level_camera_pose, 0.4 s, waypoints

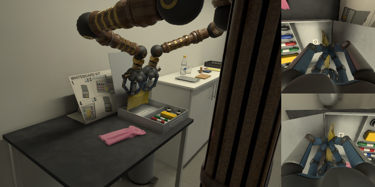R 52 410 1422, -22 97 10, 11 13 -99, 6, tips 0 -13 174, 9 4 172, -1 13 174, -11 -3 173. L -39 409 1304, -16 97 17, -98 -14 -13, 6, tips 0 14 175, 5 -5 171, -6 -12 175, -7 2 171. Base. Camera 560, 2 30 95, 100 -6 0
R513603605478597510511513401006t500500500i500500500m500500500r500500500 L490602576484597517402486487006t500500500i500500500m500500500r500500500 B500500500

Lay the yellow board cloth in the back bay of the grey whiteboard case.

R518617604478597512511515402000t500511494i484496490m501481488r517503489 L494617573483597518402485487000t500487492i488504492m506521486r513499491
